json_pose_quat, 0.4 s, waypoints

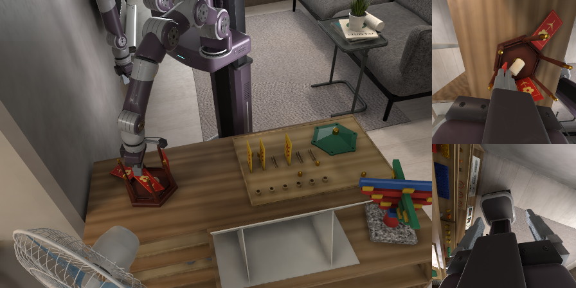R 329 -117 171, 0 -1 -100, 0 -100 1, 94. L 566 356 166, 12 -12 -99, -68 -73 0, 3. Base. Camera 769 1152 996, -40 -60 -70, -77 63 -10
{"right": {"position": [0.329, -0.117, 0.171], "rotation": [0.003, 1.000, 0.000, 0.002], "gripper": 0.094}, "left": {"position": [0.566, 0.356, 0.166], "rotation": [0.031, 0.927, -0.366, 0.079], "gripper": 0.003}, "base": [0.000, 0.000, 0.000]}

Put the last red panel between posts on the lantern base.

{"right": {"position": [0.329, -0.117, 0.170], "rotation": [0.003, 1.000, 0.000, 0.000]}, "left": {"position": [0.565, 0.352, 0.165], "rotation": [0.051, 0.922, -0.363, 0.127], "gripper": 0.000}, "base": [0.001, -0.001, 0.000]}
